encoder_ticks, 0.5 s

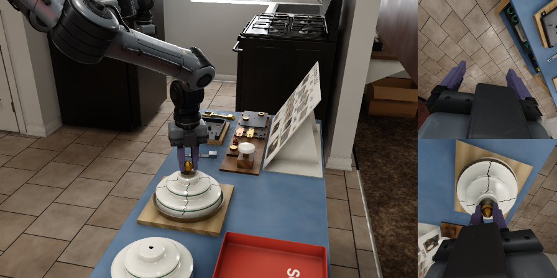R joints 37 46 -60 69 -65 -27 -156, 452 -374 134, 0 0 -100, -96 28 0, 24. L joints 28 1 1 71 4 -99 -6, 589 271 265, 0 0 -100, 0 -100 0, 94. Torso joints 707. Base. Camera 45 -1206 684, 44 78 -45, 87 -49 1
2465,2567,1369,2836,1312,1739,269,24,2369,2064,2060,2856,2098,918,1981,94,707,0,0,2048

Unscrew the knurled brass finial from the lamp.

2490,2575,1322,2841,1324,1762,96,35,2369,2064,2060,2856,2098,918,1980,94,707,0,0,2048
